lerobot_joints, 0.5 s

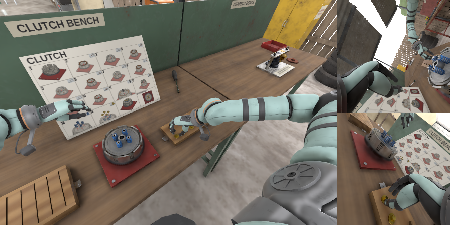R joints 33 88 -51 124 69 -32 27, 416 -277 48, 8 6 -99, 79 61 10, 18, tips 13 24 105, 20 55 105, 5 55 105. L joints 47 31 -23 89 121 -63 -53, 539 21 195, 31 -65 -70, 11 75 -65, 5, tips 13 -27 105, 13 -52 106, 6 -37 62. Torso joints 270. Base. Head -29 41. Camera 117 -42 550, 60 -37 -71, -48 -87 5
{"right_j1.pos": 32.6, "right_j2.pos": 87.7, "right_j3.pos": -51.2, "right_j4.pos": 123.7, "right_j5.pos": 68.9, "right_j6.pos": -31.6, "right_j7.pos": 27.1, "right_grip.pos": 22, "right_thumb_x.pos": 12.7, "right_thumb_y.pos": 24.3, "right_thumb_z.pos": 104.7, "right_index_x.pos": 19.7, "right_index_y.pos": 54.5, "right_index_z.pos": 105.0, "right_middle_x.pos": 5.2, "right_middle_y.pos": 55.0, "right_middle_z.pos": 104.8, "left_j1.pos": 47.3, "left_j2.pos": 31.1, "left_j3.pos": -22.9, "left_j4.pos": 89.2, "left_j5.pos": 121.4, "left_j6.pos": -63.3, "left_j7.pos": -52.6, "left_grip.pos": 6, "left_thumb_x.pos": 12.8, "left_thumb_y.pos": -27.1, "left_thumb_z.pos": 104.5, "left_index_x.pos": 12.8, "left_index_y.pos": -51.9, "left_index_z.pos": 105.7, "left_middle_x.pos": 5.6, "left_middle_y.pos": -36.5, "left_middle_z.pos": 62.1, "t1.pos": 270.4, "forward.pos": 0.0, "left.pos": 0.0, "turn_left.pos": 0.0, "pan.pos": -29.2, "tilt.pos": 40.5}

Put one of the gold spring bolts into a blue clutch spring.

{"right_j1.pos": 31.0, "right_j2.pos": 85.8, "right_j3.pos": -51.5, "right_j4.pos": 122.2, "right_j5.pos": 66.0, "right_j6.pos": -30.7, "right_j7.pos": 27.0, "right_grip.pos": 22, "right_thumb_x.pos": 12.9, "right_thumb_y.pos": 24.0, "right_thumb_z.pos": 103.9, "right_index_x.pos": 19.5, "right_index_y.pos": 54.3, "right_index_z.pos": 105.0, "right_middle_x.pos": 5.2, "right_middle_y.pos": 55.1, "right_middle_z.pos": 104.8, "left_j1.pos": 47.4, "left_j2.pos": 31.1, "left_j3.pos": -22.9, "left_j4.pos": 89.0, "left_j5.pos": 121.4, "left_j6.pos": -63.3, "left_j7.pos": -52.6, "left_grip.pos": 6, "left_thumb_x.pos": 12.8, "left_thumb_y.pos": -27.5, "left_thumb_z.pos": 104.6, "left_index_x.pos": 12.5, "left_index_y.pos": -52.4, "left_index_z.pos": 105.6, "left_middle_x.pos": 5.5, "left_middle_y.pos": -36.5, "left_middle_z.pos": 61.9, "t1.pos": 270.3, "forward.pos": 0.2, "left.pos": -0.1, "turn_left.pos": 0.0, "pan.pos": -29.1, "tilt.pos": 40.5}
